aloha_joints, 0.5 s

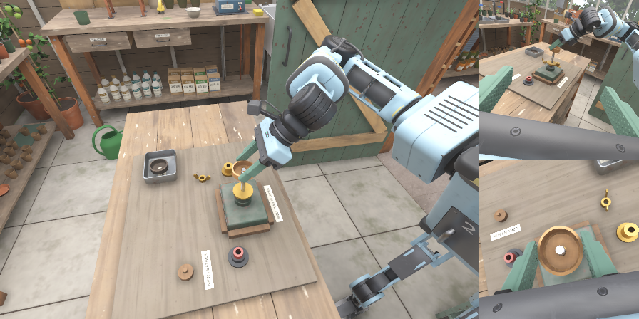R joints 0 104 42 127 -110 77 70, 497 -416 186, 60 -22 -77, -36 -93 -1, 52. L joints 68 29 -7 131 -81 69 -12, 413 92 293, 15 -99 -7, -99 -15 0, 110. Torso joints 379. Base. Camera 677 -74 604, -31 -63 -71, -90 44 1
[1.184, 0.504, -0.117, 2.289, -1.422, 1.197, -0.201, 1.00, -0.004, 1.815, 0.735, 2.218, -1.915, 1.336, 1.230, 0.47, 0.379, 0.000, 0.000, 0.000]

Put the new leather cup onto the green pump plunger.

[1.184, 0.504, -0.117, 2.289, -1.422, 1.197, -0.201, 1.00, -0.104, 1.782, 0.648, 2.267, -2.091, 1.239, 1.330, 0.43, 0.379, 0.000, 0.000, 0.000]
